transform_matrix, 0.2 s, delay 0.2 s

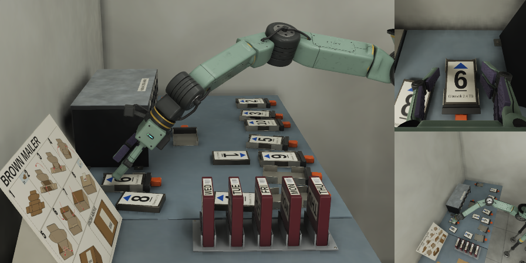R 909 421 52, 62 16 -76, 25 -97 0, 81. Base. Camera 437 1551 549, 23 -92 -32, -97 -24 0
matrix: 0.740 0.252 0.624 0.909 0.195 -0.968 0.160 0.421 0.644 0.004 -0.765 0.052; gripper: 0.081
base: 0.000 0.000 0.000

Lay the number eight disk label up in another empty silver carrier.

matrix: 0.756 0.150 0.637 0.855 0.115 -0.989 0.096 0.481 0.644 0.000 -0.765 0.084
